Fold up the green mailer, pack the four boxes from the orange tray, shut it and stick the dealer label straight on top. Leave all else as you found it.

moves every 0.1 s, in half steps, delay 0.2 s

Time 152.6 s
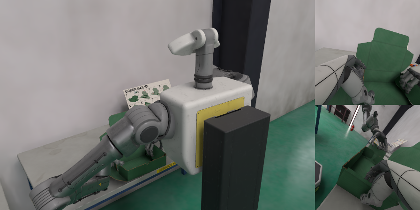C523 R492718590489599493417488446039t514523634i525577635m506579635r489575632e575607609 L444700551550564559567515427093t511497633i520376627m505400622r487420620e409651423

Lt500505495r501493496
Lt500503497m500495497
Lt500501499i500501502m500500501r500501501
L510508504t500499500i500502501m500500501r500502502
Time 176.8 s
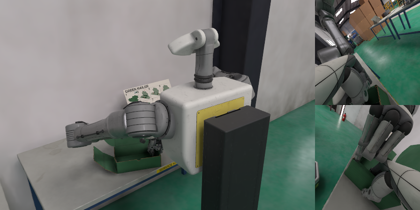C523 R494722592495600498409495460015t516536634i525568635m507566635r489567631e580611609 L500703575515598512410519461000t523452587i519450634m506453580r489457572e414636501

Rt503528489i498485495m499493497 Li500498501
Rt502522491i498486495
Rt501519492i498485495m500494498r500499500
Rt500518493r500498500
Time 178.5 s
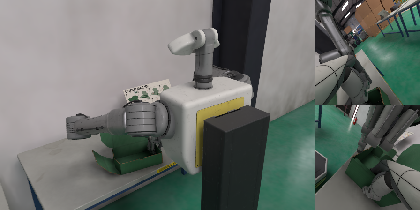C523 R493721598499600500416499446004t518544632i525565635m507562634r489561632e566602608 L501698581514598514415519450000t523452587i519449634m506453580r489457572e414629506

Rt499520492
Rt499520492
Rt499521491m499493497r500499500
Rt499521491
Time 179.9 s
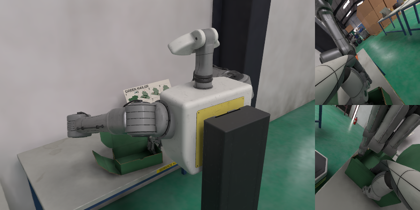C523 R493721598500600500416500446004t517543633i525564635m507562634r489560631e565601608 L501699582513598514416519449000t523452587i519449634m506453580r489457572e414629507

R499502497t496513496m500495498r500499500 L496520495500514500500
R502500497t496513495i499492497 L502518497
Rt496513495m500496498r500500501 L501514498
Rt496513495r500499500 L501512498
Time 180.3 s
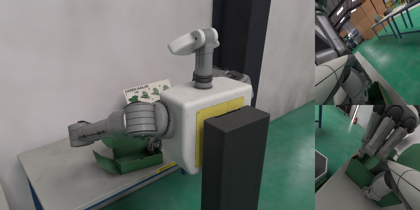C523 R493722598500600500416500446005t517542633i524564635m506561634r489559631e565602608 L499704581515598512410519460000t523452587i519449634m506453580r489457572e416637504

Rt496512496 L499508497
Rt495512496 Li499499500
Rt495512496
Rt495512496
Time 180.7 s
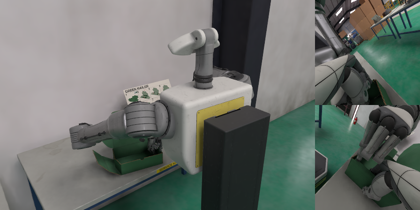C523 R493722598500600500416500446005t517542633i525564635m507562634r489559631e565602608 L499706582515598512410519461000t523452587i519449634m506453580r489457572e417639503

Rt495512496 Li500499501
Rt495510497i499493498 L501506498i499498501
Rt496508497i499494498m500497498 L501510498i500499500
Rt496507498i499495499 L501514498
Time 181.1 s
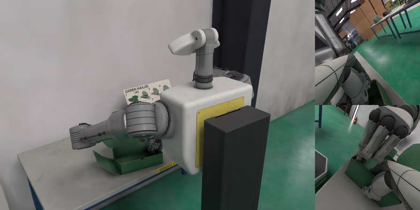C523 R493722598500600500416500446005t517542633i525564635m507562634r489559631e565602608 L499706581515598512410519461000t523452587i519449634m506453580r489457572e417639503

R501500498t496507498m500497499 L499516497
Rt496506498i500496499 L499520497i500499501
Rt497506498m500497499r500500499 L499524497
Rt497506498r499500500 L499526497i499498501
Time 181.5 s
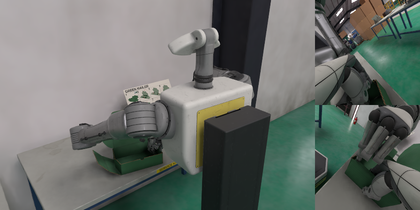C523 R493722598500600500416500446006t517541634i525564635m507562634r489559631e565602608 L499706582516598512410519461000t523452587i519450634m506453580r489457572e418640503

Rt497506498r499500500 L498526496i499499501
Rt497505498i499497499m500498499 Li499496501
Rt497505498r501499500 Li499495502
Rt497505498 Li499496501
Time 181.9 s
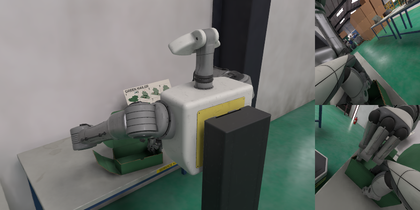C523 R493722598500600500416500446006t517541634i525564635m507562634r488560631e565602608 L499706582516598512410520461000t523452587i519452633m506453580r489457572e418640503

Rt497506499i500496499 Li498492502
R500500500t497506499 Li499495502
Rt497506499r500499499 Li499496501
Rt497507498m499497499 Li499494502
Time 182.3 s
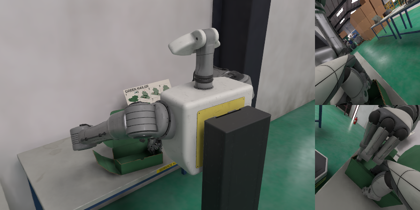C523 R493722598500600500416500446006t517541634i525564635m507562634r489559631e565602608 L499706582516598512410520461000t522453587i519451633m506453580r489457572e418640503

Rt497510496i499494498m499496498r500498499 L499526497i499493502
R501502498t497510496r500499500 L498530496i499495502
Rt497511496i499493498m500495498 L498532496
Rt497510497 L498534496501500503500
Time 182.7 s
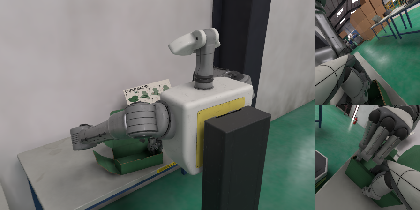C523 R493722598500600500416500446006t517541634i525564635m506562634r489559631e565602608 L499706582516598512410520461000t523452587i519451634m506453580r489457572e418640503

R500502500t497511497 Li498492502
Rt497511497r500499499 Li498491503
Rt497511496 Li498490503
R500504500t497512496m500497499r500499500
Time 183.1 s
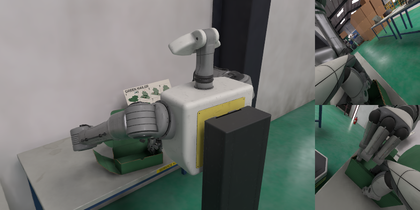C523 R493722598500600500416500446005t517541634i525563635m506561634r489559631e565603608 L499706582516598513410520461000t523452587i519451634m506453580r489457572e418641503

Rt497512496i499495498r499500500
Rt497511496
Rt497512496r500499500
Rt497512496
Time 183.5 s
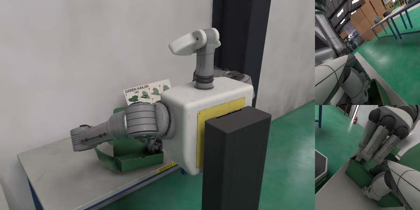C523 R493722598500600500416500446005t517540634i525563635m507561634r489558631e565603608 L499706582517598513410521461000t523452587i518447635m506453580r489457572e418641503

R498502499t497512496
Rt497512496 Li500503499
Rt497513496r500499500 L494526498i501507498
R497500498t497513496i500497499m500498499 L492522497i502512497
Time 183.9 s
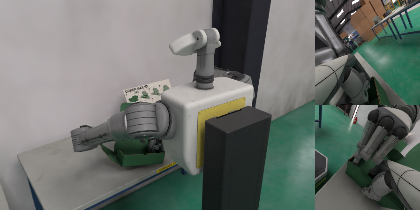C523 R494722598500600500416500446006t517539634i525562635m507560634r489558631e565603608 L500707582517598513410521461000t523452587i517437637m506453580r489457572e418642502

Rt497514495 L490518496i502514496
Rt497514495 L490516496i502516496
R498498499t497514495 L490516496i503517495
Rt496513496i499496499 L492516497i503516495
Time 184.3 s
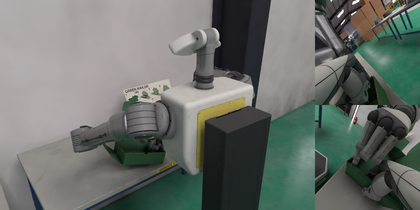C523 R494722598499600500416500446006t517539634i525562635m507560634r489557631e565603608 L500707582517598513410521461000t523452587i517435638m507453580r489457572e418642502

Rt496511497r500497499 Li501507498
Rt496510497i499494498m500496498 Li501506498
R501498498t496510497r500496498 Li500504498
Rt495509497i499493498 Li500501499
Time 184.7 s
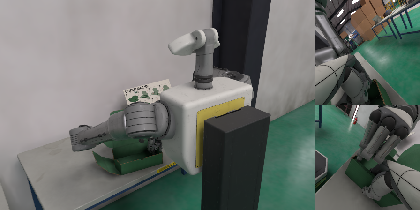C523 R493722598500600500416500446005t517542634i525564635m507562635r489559632e565602608 L499706582517598513410521461000t523452587i519451634m507453580r489457572e417641502

Rt495509497m499495498 Li500502499
Rt496510497
Rt496510497 L498514496i500501499
Rt496510497 L498506496
Rt496510496 L498494496i500500499
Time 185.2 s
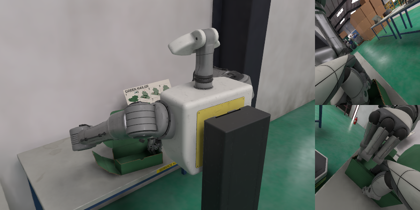C523 R493722598500600500416500446005t517541634i525564635m506562635r489559632e565602608 L499707582516598513410520461000t522453587i519452633m507453580r489457572e417640503

Rt496510496 L498480496i500499500
Rt497507498i499496499m500497499r500498499 L493464493i500499500
R501498498500506500500t499502500i500499500m500499500r500499500 L480448487
R499496497500510500500t500499500i500501500m500501500r500501500 L472448485i500498501
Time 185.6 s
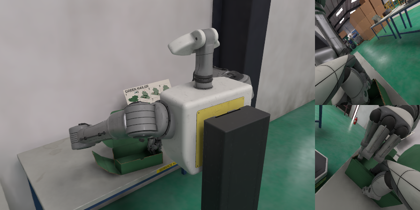C523 R493722598500600500416500446005t517541634i525564635m506561635r489558631e565602608 L498705582515598513410519461000t522453587i519452633m507453580r489457572e417639503

R499496497500512500500i500502500m500502500r500502500 L480466487
R499496497502512501500t500501500i500500499m500500499r500499500
R501498498500512500500r500499500 Li499498501
R501496498500512500500t500499500i500502500m500502500r500501499
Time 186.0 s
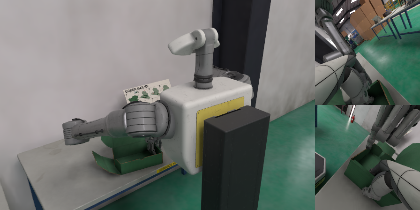C523 R493722598500600500413500451009t517539634i525565636m506563635r489560632e567603608 L494696579515598513410519461000t522453587i519451634m507453580r489457572e411632501

R499496497500510500500t499494499i500507500m500506500r500503498
R499496497502510501500t498489499i500510501m500510501r500512499
Rt498489499i500508500r500512499
Rt499493500i500503500r500510500
